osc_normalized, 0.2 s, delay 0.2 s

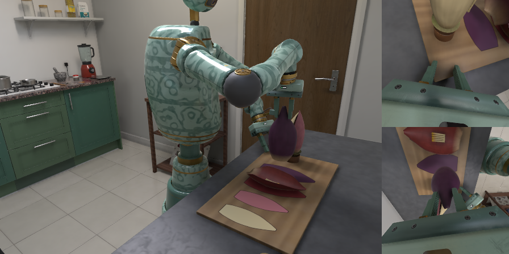R 371 -230 230, 5 13 -99, -95 32 -1, 34. L 365 -70 27, 34 -55 -76, -85 -53 0, 40. Base. Camera 177 -1156 512, -14 93 -34, 99 13 -4

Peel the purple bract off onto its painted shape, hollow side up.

[-0.047, 0.009, -0.018, 0.028, 0.003, 0.222, 0.43, 0.000, 0.000, 0.000, 0.000, 0.000, 0.000, 0.27, 0.000, 0.000, 0.000]
